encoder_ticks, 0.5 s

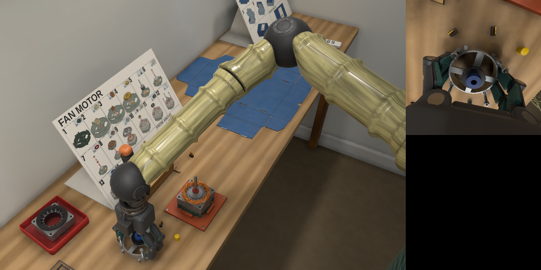R joints 93 35 63 105 -93 -65 -20, 699 -99 19, 0 1 -100, -100 2 0, 87. Torso joints 697. Camera 277 323 921, 36 -64 -68, -87 -50 0
3111,2450,2766,3239,985,1313,1826,87,697

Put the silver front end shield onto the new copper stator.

3127,2456,2766,3250,997,1307,1825,70,697
